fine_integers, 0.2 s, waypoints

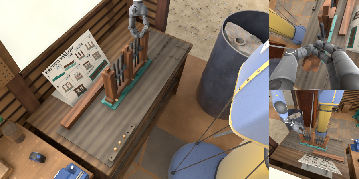R 726 -329 325, -28 47 -84, 96 12 -25, 0, tips 0 -10 176, 15 14 178, -15 1 174. Base. Camera 345 605 1239, 22 -51 -83, -91 -41 0
72631,-32933,32474,-17715,-18686,-2103,0,0,-965,17610,1517,1356,17798,-1517,78,17402,0,0,0

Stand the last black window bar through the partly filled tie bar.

72698,-32957,32342,-17718,-18686,-2124,0,0,770,16783,1517,-1413,16319,-1517,-769,16930,2,0,4
